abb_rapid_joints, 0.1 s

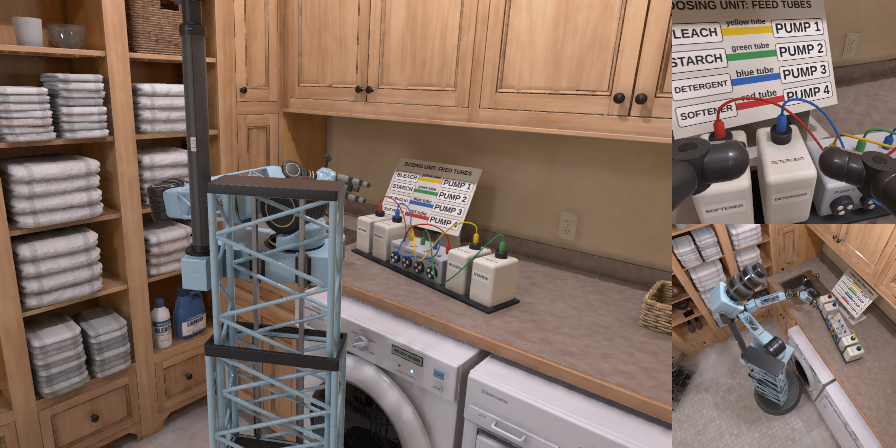R joints -73 97 -92 118 -119 -22 -54, 749 -63 1282, 52 -82 -22, -85 -53 -1, 46, tips 0 -35 158, 30 124 157, 0 34 160, -30 125 157. Torso joints 724. Base. Camera -1172 -322 1669, 95 16 -27, 18 -98 2
MoveAbsJ [-72.5,97.4,-92.4,118.0,-119.1,-22.2,-54.2], vmax, fine, tool0;
g_MoveTo 45.7;
Set_thumb [0.0,-35.3,157.6];
Set_index [30.3,124.4,157.2];
Set_middle [0.0,33.6,160.1];
Set_ring [-30.3,124.6,156.9];
Set_torso [724.0];
Set_base [0.0,0.0,0.0];

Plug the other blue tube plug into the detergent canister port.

Stop;
